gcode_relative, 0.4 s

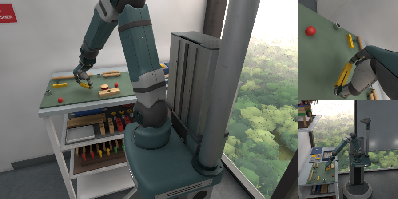R 274 -466 57, -17 -16 -97, 67 -74 0, 46, tips 15 5 124, 15 88 125, 7 44 67. Base. Camera 221 479 460, -27 -83 -49, -95 31 1

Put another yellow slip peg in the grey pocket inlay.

G91 G1 X-7.2 Y-3.5 Z5.5 A0.0 B0.0 C-0.7 S30.5
M100 (thumb) -1.0 1.2 -0.1
M100 (index) 0.6 -2.5 -0.2
M100 (middle) 0.0 0.0 -1.9
